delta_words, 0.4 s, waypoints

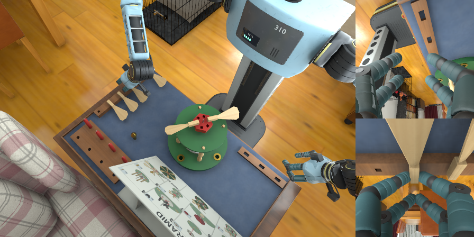R -190 825 568, -39 84 37, -68 1 -73, 7, tips 19 -12 130, 19 11 131, -19 6 130, -19 -4 131. L 393 737 199, -19 90 39, -90 0 -45, 33, tips 19 24 131, 19 -25 131, -19 -25 131, -19 24 131. Base. Camera 884, 2 90 44, 100 -3 0

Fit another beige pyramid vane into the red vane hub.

R right 20 up 40 near 20 tipnear 6 cw 8 tipleft 1 close 7t500513494i500478489m500479488r500521487 L near 1 tipnear 1 open 1t500500500i500499500m500500500r500501500 B500500500
